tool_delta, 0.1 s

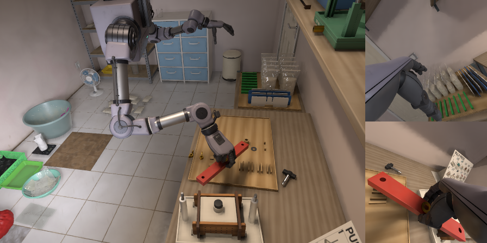R 106 720 671, 0 100 0, 67 0 -74, 32, tips 15 24 124, 23 70 125, 5 70 125, -12 43 56, -28 40 51. L 217 525 1531, 42 91 -2, -90 43 4, 96, tips 15 12 123, 26 -105 124, 5 -106 125, -16 -106 122, -40 -102 103. Base. Camera 872, -5 61 79, 100 8 0

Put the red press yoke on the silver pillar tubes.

R457531466500499524486t505539484i498480494m500480492r500500500l500500500 L501500500500500500500t500500500
